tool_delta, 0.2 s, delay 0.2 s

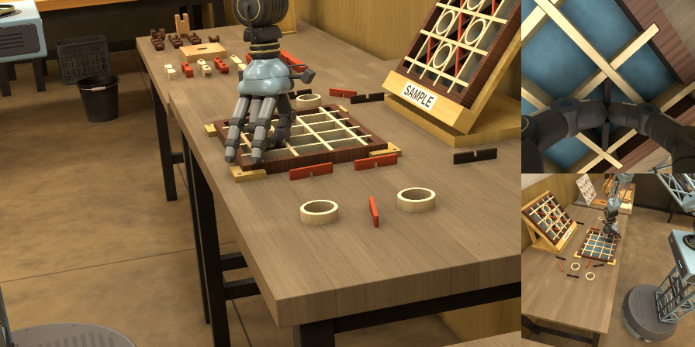R -17 480 1513, 0 99 -11, -54 -9 -84, 0, tips 0 -14 158, 30 108 169, 0 10 160, -30 108 169. Camera 508, -3 34 94, 100 9 0

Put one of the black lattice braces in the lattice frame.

R500500498500500500502t500498500i500501500m500501500r500500500
